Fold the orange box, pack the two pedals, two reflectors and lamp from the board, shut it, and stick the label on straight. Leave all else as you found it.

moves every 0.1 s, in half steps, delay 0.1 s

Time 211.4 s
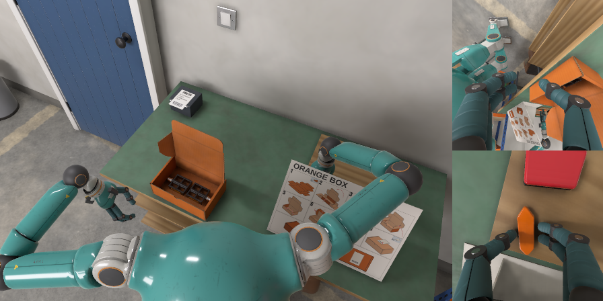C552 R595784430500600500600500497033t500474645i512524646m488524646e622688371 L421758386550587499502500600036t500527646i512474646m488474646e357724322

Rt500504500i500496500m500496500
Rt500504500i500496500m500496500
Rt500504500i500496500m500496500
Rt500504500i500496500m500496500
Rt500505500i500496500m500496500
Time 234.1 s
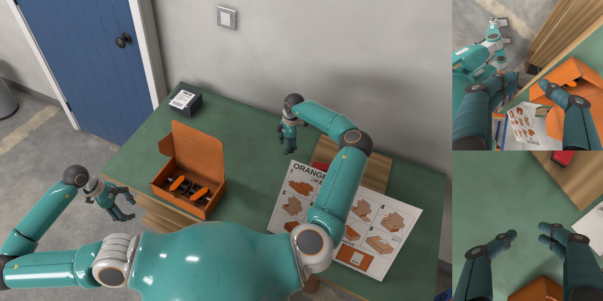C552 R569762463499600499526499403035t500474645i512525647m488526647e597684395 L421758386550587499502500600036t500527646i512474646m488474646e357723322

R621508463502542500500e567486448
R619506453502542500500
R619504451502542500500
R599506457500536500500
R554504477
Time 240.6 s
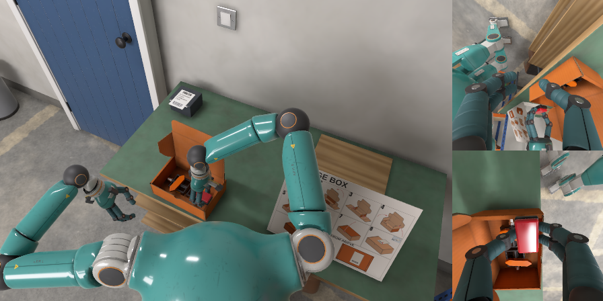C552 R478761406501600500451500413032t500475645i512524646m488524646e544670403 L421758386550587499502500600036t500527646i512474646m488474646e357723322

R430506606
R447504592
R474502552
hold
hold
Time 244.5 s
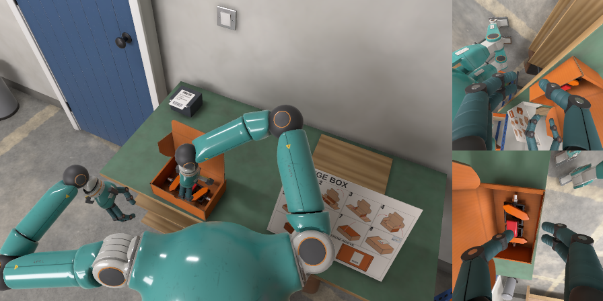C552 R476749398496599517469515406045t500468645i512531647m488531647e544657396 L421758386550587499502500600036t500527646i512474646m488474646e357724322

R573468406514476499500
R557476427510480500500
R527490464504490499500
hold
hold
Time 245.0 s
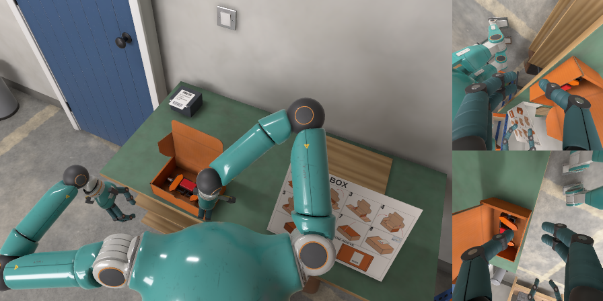C552 R487744384493597524482522404045t500468645i512531647m488531647e550647391 L421758386550587499502500600036t500527646i512474646m488474646e357724322

R500500502500500498500
hold
R500500500 B500502499
B500505496
B499509494
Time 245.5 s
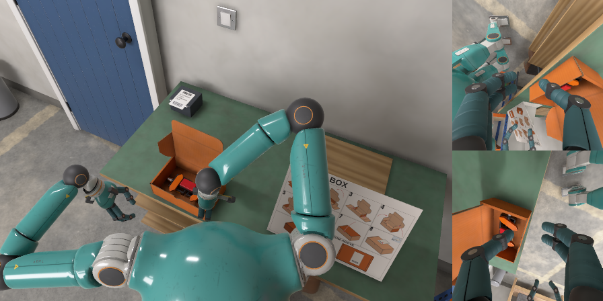C552 R487744384494597524482522404045t500468645i512531647m488531647e550647390 L421758386550587499502500600036t500527646i512474646m488474646e356724323

B499512492
B500514491
B500516489
B499519487
B499522486
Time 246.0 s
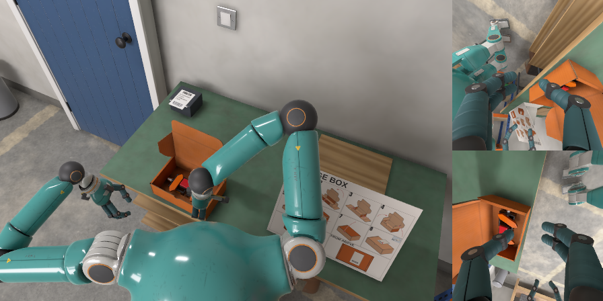C552 R482744384495597524478522405045t500468645i512531647m488531647e545647388 L416758389550587497506500600036t500527646i512474646m488474646e349723328

B499525484
B500527482
B500528481
B499530480
B499533478
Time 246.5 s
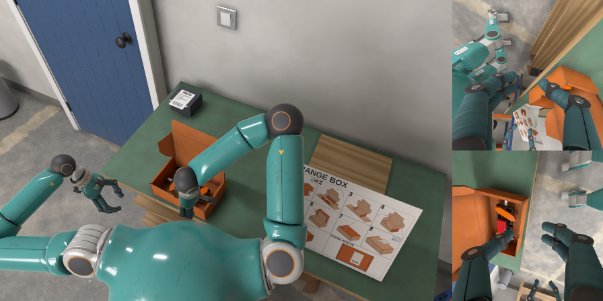C552 R472744385496597524472522407045t500468645i512531647m488531647e535647385 L406758394549587494512500599036t500527646i512474646m488474646e336723338

B499535477
B500536476
B500536476
B499538475
B499539474
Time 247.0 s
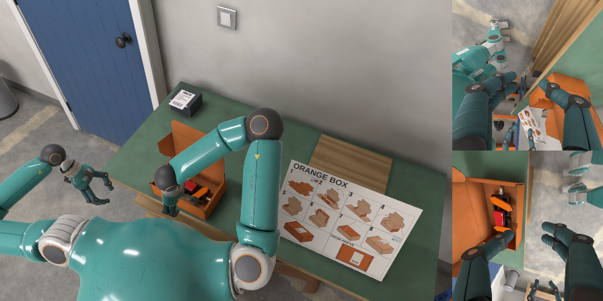C552 R459744387499597524464522410045t500468645i512531647m488531647e522647382 L395758402549587489521500598036t500527646i512474646m488474646e319723352

B499539474
B500540474
B500540473
B499540473
B499540473
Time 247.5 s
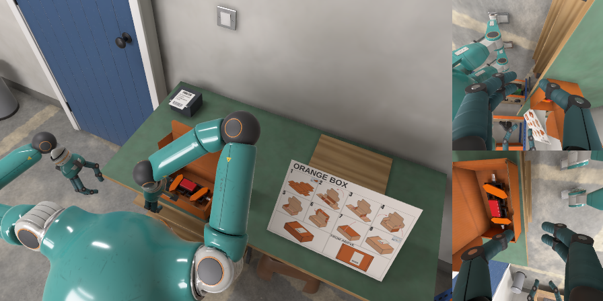C552 R446744391501597524455522414045t500468645i512531647m488531647e508647379 L383758412547587485531500595036t500527646i512474646m488474646e303723370

B499540474
B500540474
B500538475
B499537475
B499536476
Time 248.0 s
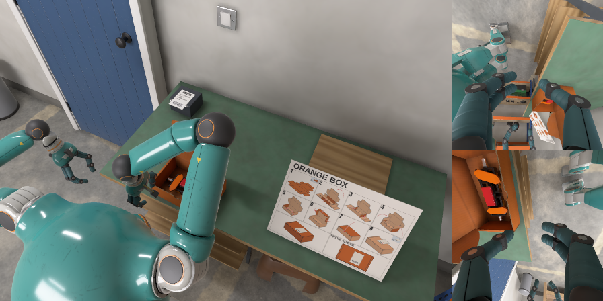C552 R433744396503597524447522418045t500468645i512531647m488531647e494647378 L372758423546587480540500592036t500527646i512474646m488474646e289723389

B499535477
B500533478
B500531479
B499529480
B499528482
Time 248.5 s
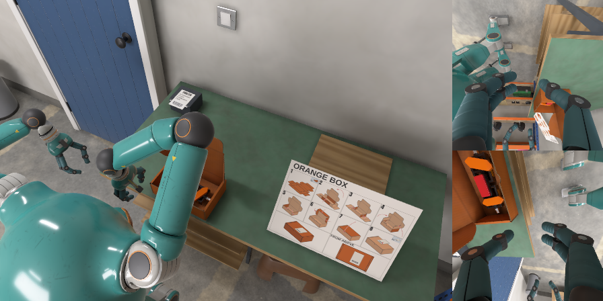C552 R422744401505597524440522423045t500468645i512531647m488531647e482647378 L365758433544587476547500588036t500527646i512474646m488474646e278723406

B499526483
B499523485
B500520486
B500518488
B500515490
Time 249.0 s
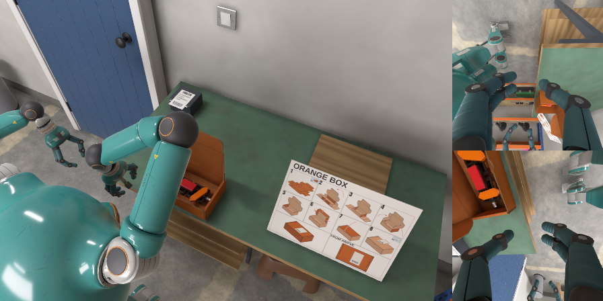C552 R416744405507597524436522427045t500468645i512531647m488531647e473647379 L360758440543587474552500585036t500527646i512474646m488474646e272723418

B499512492
B499510494
B500507495
B500504497
hold
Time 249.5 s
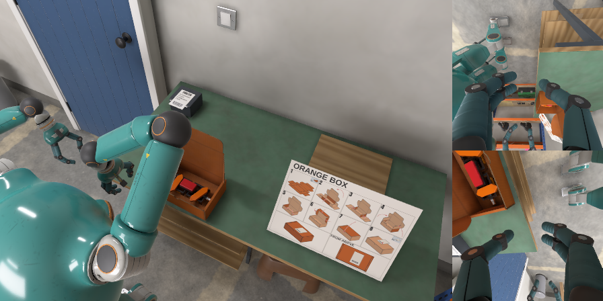C552 R413744407507597523434522428045t500468645i512531647m488531647e470647379 L358758443542587473554500584036t500527646i512474646m488474646e270724423

hold
hold
R500488500e513512505 L500488500e498488500
R500470500502500498500e529520510 L500470502502500498500e498466498
R500452500504500497500e532520508 L500452502504500497500e495446497
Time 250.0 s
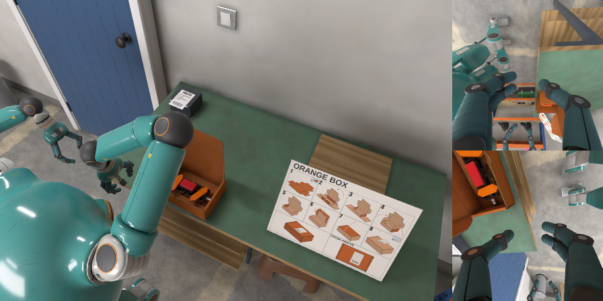C552 R413741407508597524435523428045t500468645i512531647m488531647e473649380 L358755443543586474554499584036t500527646i512474646m488474646e269721423

R500448500e531520502 L500446500e496438499
R500454500e526522499 L500454498e496436501
R498468500498500502500e522526496 L500468500e496438501
R498492500496500503500e518540496 L500492500496500503500e498448500
R500506502e512540500 L500504500e500470502
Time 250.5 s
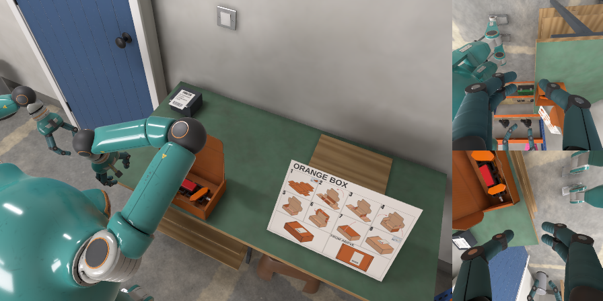C552 R413730407508597524434523428045t500468645i512531647m488531647e480656380 L358745443543587474554499584036t500527646i512474646m488474646e268705423

Re506522501
L498506498
hold
R500496498500500500500t500499500i500501500m500501500 L500496500t500499500
R533500489502496508500t500496500i500504500m500504500 L526488507494500491500t500497499i500502500m500502500
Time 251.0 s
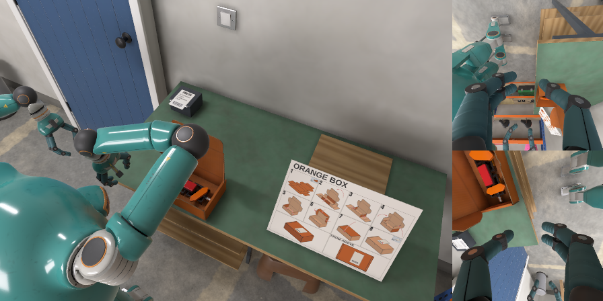C552 R413731407507597523434522428046t500468645i512531647m488531647e480659380 L358745443542587473554500584036t500527646i512474646m488474646e268703422

R581506477504492518500 L563474520485498477500t500491498i500506499m500506499
R616510466505490525500 L591464528479498466500t500496499i500503499m500503499
R625510462506490527500e635536330 L600460529476498462500t500491497i500507498m500507498
R621510463506488527500e608530307 L598462529476496462500t500504501i500498501m500498501
R619510464508488527500e571524300 L594464530478496462500
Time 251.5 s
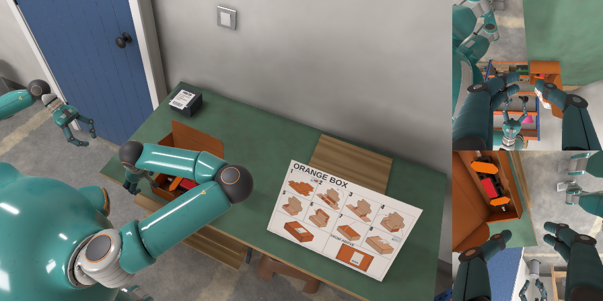C552 R440734399484595527437512423053t500465645i512534647m488534647e512668343 L380737449565565460552501585022t500519643i512480645m488480645e281715433

R621508463507490525500 L593462528478496462500
R623512463507490525500 L597466527476496462500
R621510465510488527500 L598466529479496466500
R621512465510488527500 L598468529481496469500
R621512465510488527500 L600474529487498476500
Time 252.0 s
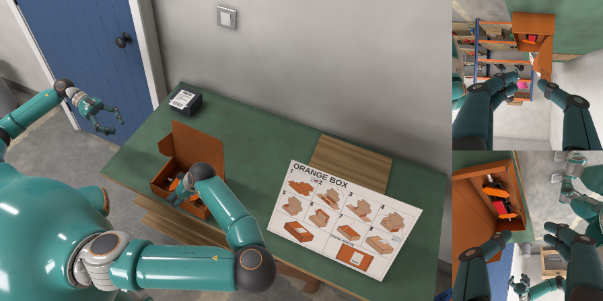C552 R472736389459586532443504418053t500465645i512534647m488535647e515670300 L406726457582532452550502587032t500525645i512476647m488476647e303730441

R621510465511488526500 L604480530493498485500e598518529
R620510465511490526500 L606484529497498495500e598502531
R618510466511490524500 L606488527e596490531
R589508474510492518500 L594492511
R539504490 L578496484
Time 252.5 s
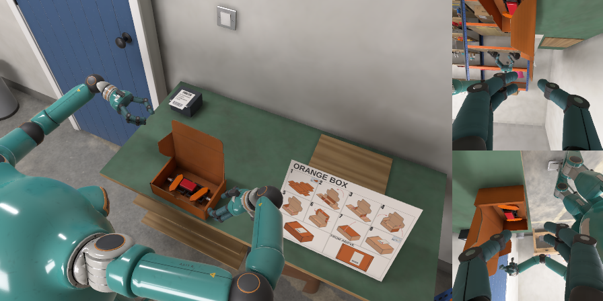C552 R502739380439571535449500414053t500465645i512535647m488535647e514673293 L434722463584525451550502587032t500525645i512476647m488476647e328730449

R506500499 L567498466
R496498501 L564500463
L568500462
L568500462
L549500472
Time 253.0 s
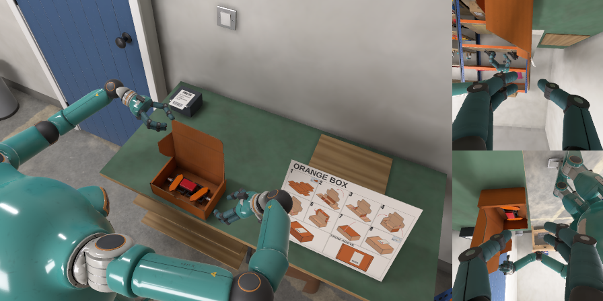C552 R503739380439571535450500413053t500465645i512535647m488535647e514673293 L452722454584525452550502587032t500525645i512476647m488476647e340730449

L522498487
hold
hold
hold
hold
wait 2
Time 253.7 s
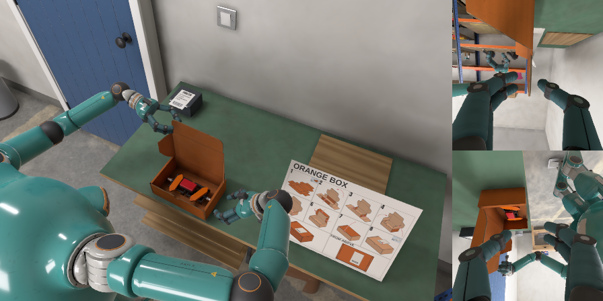C552 R503739380439571535450500413053t500465645i512535647m488535647e514673293 L455722452584525452549502587032t500525645i512476647m488476647e342730449

hold
Lt500496500i500505500m500505500
hold
Lt500496500i500505500m500505500
Lt500496500i500505500m500506500
Lt500496500i500505500m500505500
Lt500496500i500505500m500506500
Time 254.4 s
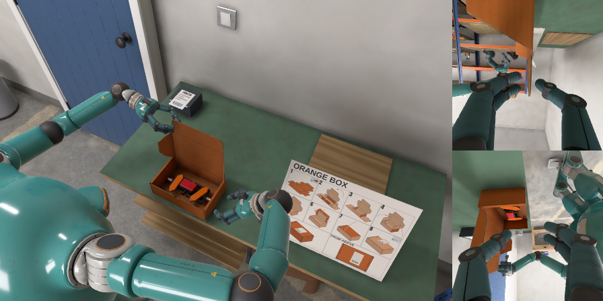C552 R503739380439571535450500413053t500465645i512535647m488535647e514673293 L455722452584525452549502587020t500520645i512482647m488483647e342730449

Lt500496500i500505500m500506500
Lt500496500i500505500m500506500
Lt500496501i500506500m500506500
Lt500496501i500506500m500506500
Lt500495500i500506500m500506500
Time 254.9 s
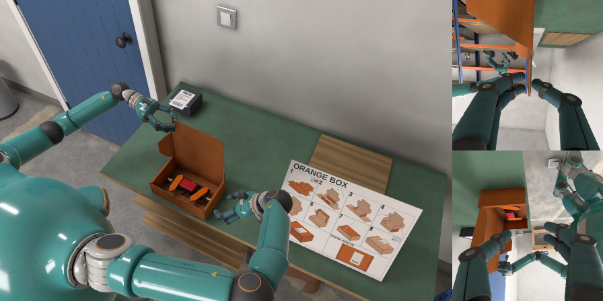C552 R503739380439571535450500413053t500465645i512535647m488535647e514673293 L455722452584525452549502587006t500514646i512490647m488491647e342730449

Lt500494500i500505500
L500500498505502497500t500496500m500502500
L496500493529504484500t500489495i500508496m500509496
L493502487552508473500t500481489i500515492m500516491
L491504484563510469500t500474484i500521488m500520488
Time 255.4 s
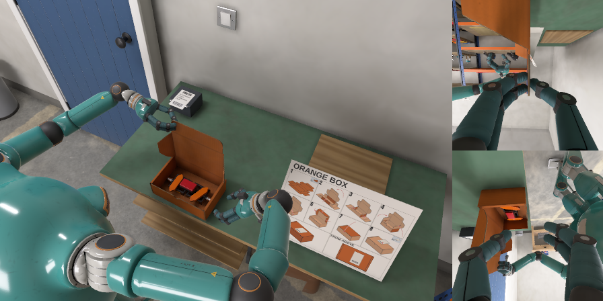C552 R503739380439571535450500413053t500465645i512535647m488535647e514673293 L455722451585525454551485585000t500510646i512493647m488496647e341732448

L489506484565510466500t500476485i500522488m500518490e484528481
L488510482565510468500t500475485i500524487
L488516482567510468500m500516492
L489520484567510470500i500526486m500515492
L489526486568510472500
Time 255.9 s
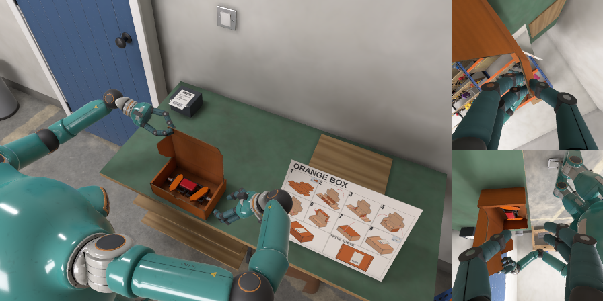C552 R503739380439571535450500413053t500465645i512535647m488535647e514673293 L452724446588524460544428553000t500509645i512491647m488499645e336738443

L491530487570510473500
L492532489571508475500
L494532493569508476500
L495534497569510478500
L498534500571510479500e490522480
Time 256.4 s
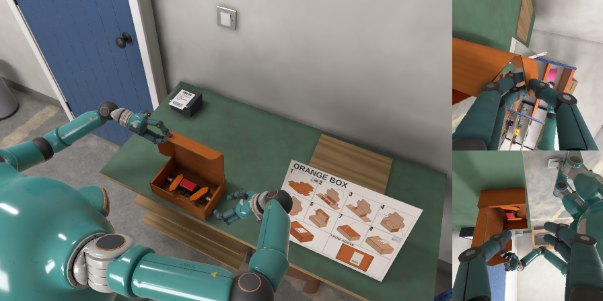C552 R503739380439571535450500413053t500465645i512535647m488535647e514673293 L450730443592524468524403495000t500509645i512492647m488498646e330744438

L500536502571510479500i500524487
L505538505569510480500
L506534509564508483500
L506522507539504490500
L503510504t500477487i500528484
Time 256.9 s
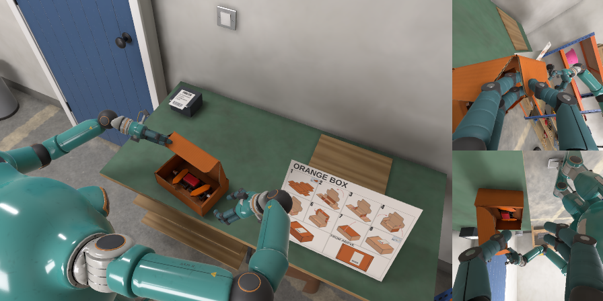C552 R503739380439571535450500413053t500465645i512535647m488535647e514673293 L450737444594524475505421439000t500508644i512490649m488497646e329747435

L500506500502500500500i500527485
L500504500494500501500
L500498500471494506500i500529483
L500490498446490513500
L499482496436488517500
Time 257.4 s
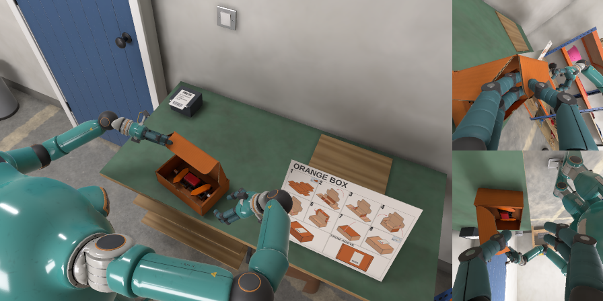C552 R503739380439571535450500413053t500465645i512535647m488535647e514673293 L450737443594524475508414449000t500508644i512491648m488497646e329747435

L500480498435490519500
L500478498435490519500
L500476500435490519500
L503474504435490521500
L503476505441490520500
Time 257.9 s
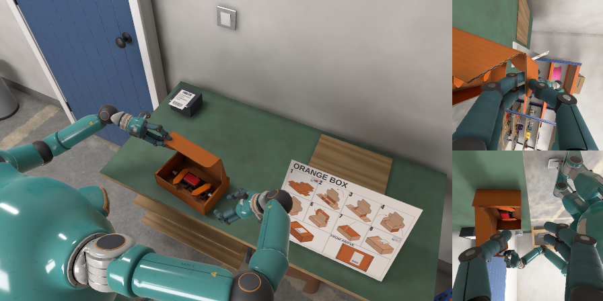C552 R503739380439571535450500413053t500465645i512535647m488535647e514673293 L450731443591524467528404508000t500508644i512494647m488496647e332744439

L503486504466494513500
L500494502489498504500
hold
hold
L500502500504502497500t500484492i500518490m500514494
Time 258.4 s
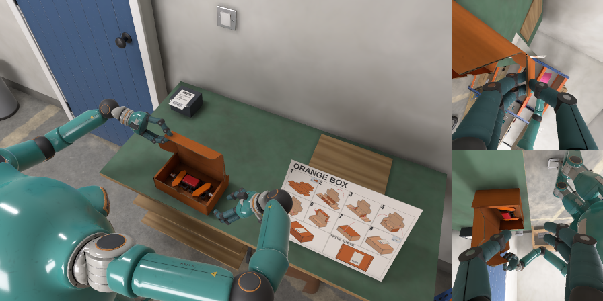C552 R503739380439571535450500413053t500465645i512535647m488535647e514673293 L450728444590525465535411529000t500508645i512494647m488496647e333742440

L500502500505506497500t500495498i500506498m500504499
L500502500508506498500t500501500i500499500m500499500
R501500504502498500500 L498502502508506498500t500502500i500498500m500498500
R504498520514490497500 L491502508t500503499i500497499m500496499
R508496537528482496500 L480502514500502500500t500503499i500495499m500495499
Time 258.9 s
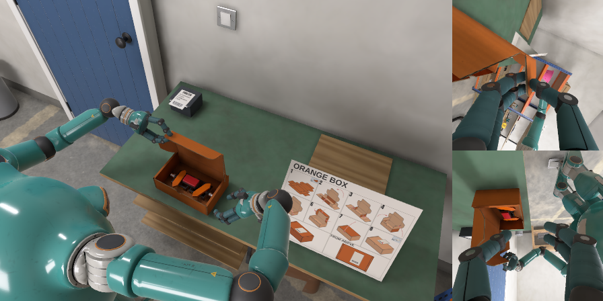C552 R503739380439570536451502413053t500465645i512535647m488535647e514674294 L450728444589524462535409523002t500512645i512492647m488494647e333742441

R510496547536478495500 L473502518498500500500t500513500i500486500m500485500
R510496549537476492500 L473500516t500524500i500480500m500478500
R510494547537478492500e508518531 L473498516498500500500t500530499i500478500m500476501
R510494547535478493500 L475498515t500518499m500483500e487502497
R512494547535478493500 L475500517498500502500t500503500i500492500m500491500
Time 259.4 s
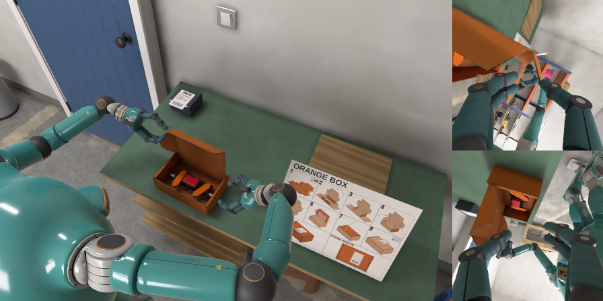C552 R505737393434561544471533410053t500465645i512535647m488535647e517679302 L443728448589524461535409524050t500538645i512471647m488471647e328741440

R510500547535478493500 L477506517t500495501
R510494549537478492500 L482500522500504502500
R510494547535476493500 L487506525503506504500
R510494547536478495500 L495508527506510507500
R510496549536478495500 L501510526506512509500
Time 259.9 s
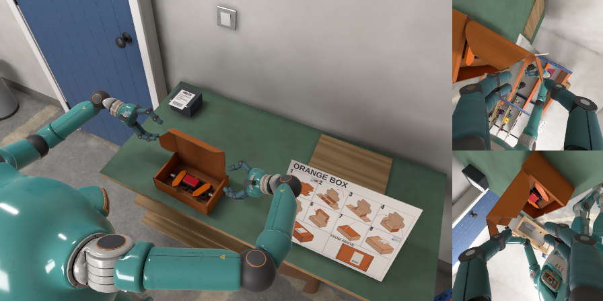C552 R508735406428551547493562422053t500465645i512535647m488535647e518689314 L438729454587527459538410522053t500536646i512466647m488465647e328739443

R510496549535478493500 L506510527508512509500
R510494549535478493500 L506512527508512509500
R510494549535478493500 L506512527508512509500
R507496545533480493500 L505510525508510509500
R504498528522488496500 L503506516505506505500
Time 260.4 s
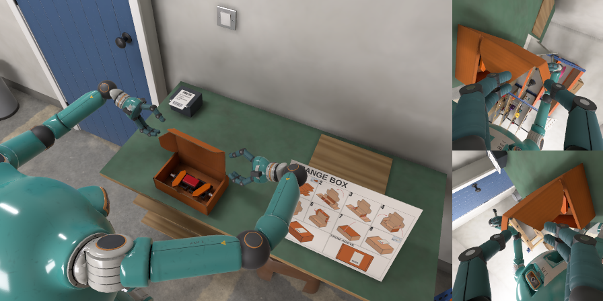C552 R511734419421540546512584447053t500465645i512535647m488535647e516698332 L439733461580537452547412511053t500536646i512466647m488465647e335732448

hold
hold
R502500500500500500500
hold
hold
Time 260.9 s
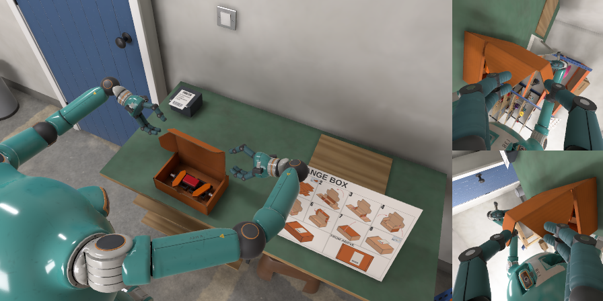C552 R511733421420538546515587453053t500465645i512535647m488535647e515699334 L439733462578538451548413509053t500536646i512466647m488465647e336731448

hold
hold
R485500507 L518500490
R471502518 L536502478
R466502521 L545502472
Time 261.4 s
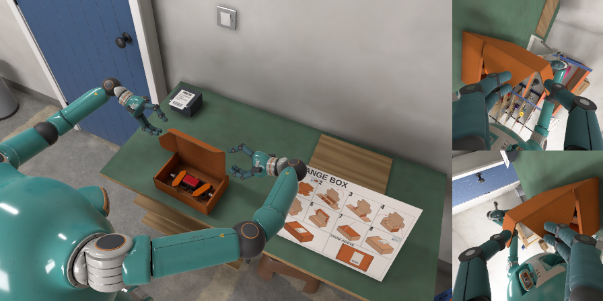C552 R508734423420538546515587453053t500465645i512535647m488535647e515699334 L443733460578538451548413509053t500536646i512466647m488465647e338731448

R466502521 L546500474
R464500522 L546500474
R465502519e499496504 L541504473
R475512505504498499500e501498494 L521514475504500497500
R481522488509496496500 L501522475507502494500
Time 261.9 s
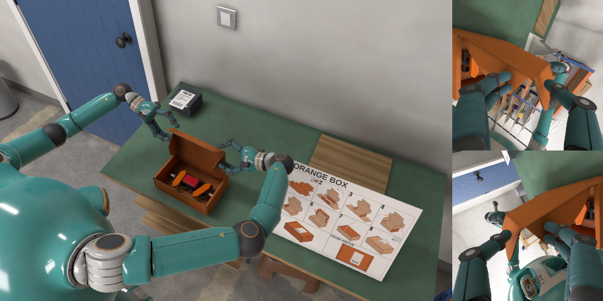C552 R500734427420539546516587454053t500465645i512535646m488535647e515699334 L453734454578539451548413507054t500536646i512465647m488465647e344732447

R481526475515494493500 L488526472514506489500
R480518471522492489500i500499500 L484516471519508484500t500499500i500501500
R479518469524490489500t500503500i500498500m500498500 L483516469523510483500
R480518471524490489500t500507499i500495499m500495499 L484516471522510485500t500498500
R486512482515494493500t500512498i500492499m500492499 L490512482514506491500t500497500
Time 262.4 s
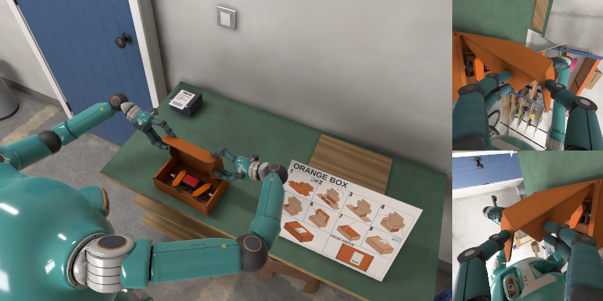C552 R495739420420538548527592472054t500463645i512535646m488533646e517701324 L449739446579537452537408490055t500537646i512465646m488465647e338739443

R493508493
Rt500509499 Lt500497499
R500504500t500506499i500495500m500499500 L502502500t500497499
Rt500504500i500496500m500502500
R500506498502498500500t500502500i500498500m500504500 L500504498502502498500
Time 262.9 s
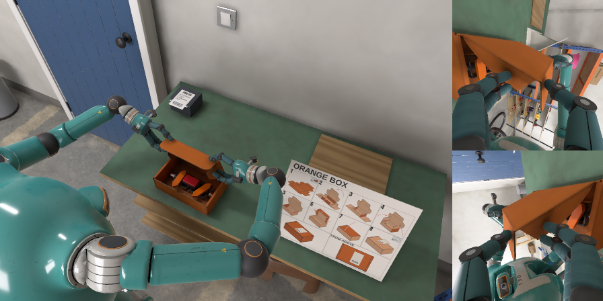C552 R494739419421538548528592474048t500466645i512534646m488528646e517701322 L448740445580538453536408487053t500536645i512465646m488465647e337739443

R491514486513494493500t500501500m500504501 L493510487511506492500i500501501
R484522473522490487500i500499501 L485518475522510485500
R481528469527490484500 L481524469527512484500e479528476
R481530469527488484500t500502500m500501500 L482528471527512484500
R484532471527488482500 L482530473527512484500
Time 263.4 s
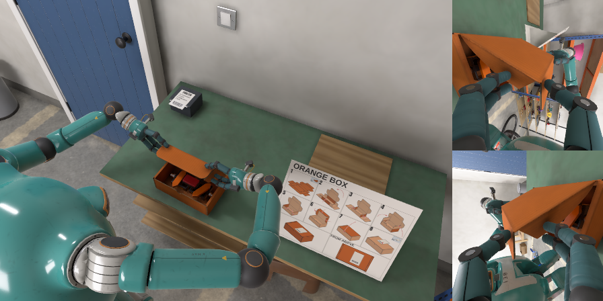C552 R491744413421538549540592493051t500464645i512533647m488532647e517704315 L444744439580538453524408468053t500536645i512465647m488465647e332744438

R486534472527488482500t500502500 L483534475530512486500i500502500
R489536474527490480500t500502500i500500499m500501500 L483536477530512486500
R491536475525490483500 L480532484526510489500t500497500
R495524485516494489500 L473500497513504495500
Ri500500501 L464464513496498501500
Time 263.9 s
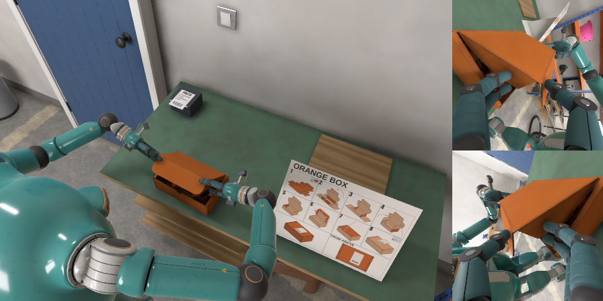C552 R488752407423539550553583516053t500463646i512534646m488532646e516707308 L439750434580540455512416447052t500535645i512465647m488465647e325748434

Ri500500501 L459444521488498502500t500499500i500502499
Ri500499501 L461446520487494507500t500502500i500500499
Ri500499500 L480458510489480527500i500499500
L500470500487464548500
L512476498485454558500e527434554
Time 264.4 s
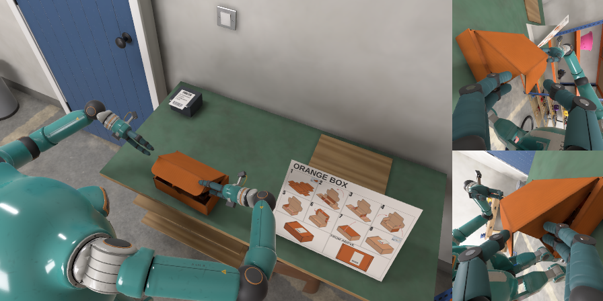C552 R488752406423540551553583516054t500462646i512534646m488532646e516707308 L432738438578551463536416459052t500535645i512466647m488465647e320737442

L514478497486452560500e552434553
L514478497485452558500
L515478495485452558500
Rt500504499m500499500 L517478494486452560500
Rt500505499i500498500 L517480494486452560500
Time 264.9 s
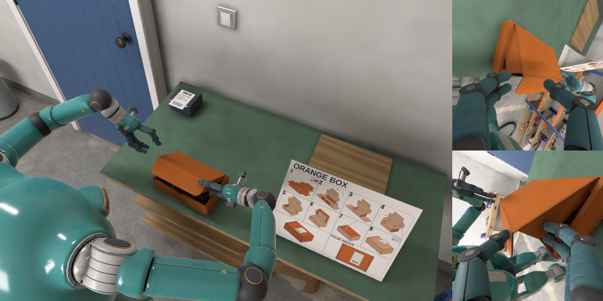C552 R488752406423539550553583516054t500462646i512534646m488532646e516707308 L435734437551585484585448495053t500535645i512466647m488465647e340719455

L521484492485450558500e605426513
L526488487484448554500e594406509
L534494479485442548500e588410500
L543502471487438537500e582426490
Rt500504500i500499500 L558516454490434520500e574464481
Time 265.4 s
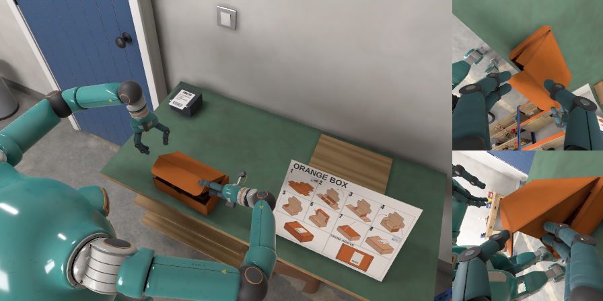C552 R488752406423540550553583516053t500462646i512534646m488532646e516707308 L442732433513598488589494546053t500535645i512466647m488465647e365697455

L572526441496434503500
L578536431501434494500
L572530434502438489500
L545520458500460492500
L516508487
